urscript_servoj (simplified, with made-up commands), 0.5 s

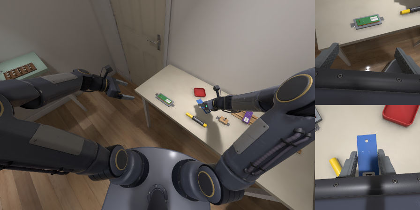R joints -13 27 -33 116 66 23 72, 500 -237 91, 50 30 -81, 51 -86 0, 39. L joints 14 1 -8 115 37 52 79, 420 236 233, 43 -61 -67, -81 -58 1, 110. Torso joints 531. Base. Camera 43 11 683, 56 8 -83, 15 -99 0
right: servoj([-0.2262, 0.4670, -0.5801, 2.0298, 1.1582, 0.4053, 1.2527])
right: rq_move(164)
left: servoj([0.2511, 0.0133, -0.1385, 2.0152, 0.6490, 0.9162, 1.3706])
left: rq_move(0)
set_torso([0.531])
set_base([0.000, 0.000, 0.0000])

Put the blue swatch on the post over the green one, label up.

right: servoj([-0.4772, 0.6722, -0.5314, 1.8570, 1.0605, 0.4618, 1.4281])
right: rq_move(173)
left: servoj([0.2510, 0.0116, -0.1384, 2.0142, 0.6480, 0.9187, 1.3725])
set_base([0.000, 0.000, 0.0003])
